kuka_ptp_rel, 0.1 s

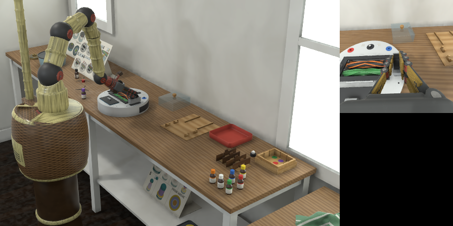R joints -32 33 38 97 -146 46 -8, 659 262 142, 82 4 -57, 5 -100 0, 17. Torso joints 411. Base. Camera -812 -2365 1400, 50 75 -42, 83 -55 0

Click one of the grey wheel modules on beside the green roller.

PTP_REL {A1 0.53, A2 0.03, A3 0.47, A4 -0.13, A5 -1.70, A6 0.39, A7 1.02}
GRIP(0.2)
